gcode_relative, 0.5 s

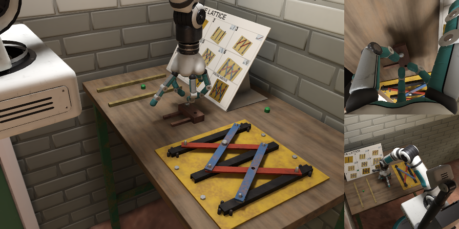R 563 147 53, 0 -1 -100, 23 -97 1, 26, tips 0 -21 132, 112 -36 129, 13 17 133, -12 17 132, -113 -36 129. Base. Camera 40 -538 512, 48 71 -52, 83 -56 0

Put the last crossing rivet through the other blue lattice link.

G91 G1 X1.2 Y3.6 Z-5.3 A0.0 B0.0 C0.0 S26.3
